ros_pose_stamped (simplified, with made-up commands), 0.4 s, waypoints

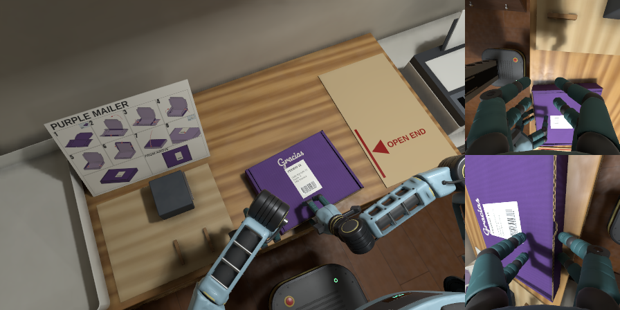R 414 14 50, 52 4 -85, -85 -7 -53, 47, tips 18 -32 131, 19 31 131, -19 32 131, -19 -31 131. L 415 210 171, 0 0 -100, 100 7 0, 35, tips 19 26 131, 19 -25 131, -19 -25 131, -19 26 131. Base. Camera 316 328 1030, 35 -14 -93, -37 -93 0
right_pose: {position: {x: 0.4137, y: 0.0144, z: 0.0500}, orientation: {x: -0.709, y: 0.650, z: -0.186, w: 0.200}}
right_gripper: {position: 0.0469}
right_thumb: {thumb_x: 0.0183, thumb_y: -0.0316, thumb_z: 0.1310}
right_index: {index_x: 0.0186, index_y: 0.0315, index_z: 0.1308}
right_middle: {middle_x: -0.0186, middle_y: 0.0323, middle_z: 0.1309}
right_ring: {ring_x: -0.0186, ring_y: -0.0311, ring_z: 0.1314}
left_pose: {position: {x: 0.4147, y: 0.2102, z: 0.1715}, orientation: {x: 0.683, y: 0.731, z: 0.000, w: 0.001}}
left_gripper: {position: 0.0349}
left_thumb: {thumb_x: 0.0186, thumb_y: 0.0258, thumb_z: 0.1309}
left_index: {index_x: 0.0186, index_y: -0.0253, index_z: 0.1311}
left_middle: {middle_x: -0.0186, middle_y: -0.0255, middle_z: 0.1310}
left_ring: {ring_x: -0.0186, ring_y: 0.0258, ring_z: 0.1311}
base: {forward: 0.0000, left: 0.0000, turn_left: 0.000}

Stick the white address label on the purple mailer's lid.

right_pose: {position: {x: 0.4178, y: 0.0134, z: 0.0502}, orientation: {x: -0.708, y: 0.651, z: -0.187, w: 0.200}}
right_gripper: {position: 0.0464}
right_index: {index_x: 0.0186, index_y: 0.0305, index_z: 0.1308}
right_middle: {middle_x: -0.0186, middle_y: 0.0310, middle_z: 0.1309}
right_ring: {ring_x: -0.0186, ring_y: -0.0307, ring_z: 0.1314}
left_pose: {position: {x: 0.4147, y: 0.2095, z: 0.1713}, orientation: {x: 0.683, y: 0.731, z: 0.000, w: 0.001}}
left_gripper: {position: 0.0348}
left_thumb: {thumb_x: 0.0186, thumb_y: 0.0259, thumb_z: 0.1309}
left_index: {index_x: 0.0186, index_y: -0.0257, index_z: 0.1311}
left_middle: {middle_x: -0.0186, middle_y: -0.0258, middle_z: 0.1311}
left_ring: {ring_x: -0.0186, ring_y: 0.0259, ring_z: 0.1310}
base: {forward: -0.0001, left: 0.0000, turn_left: 0.000}
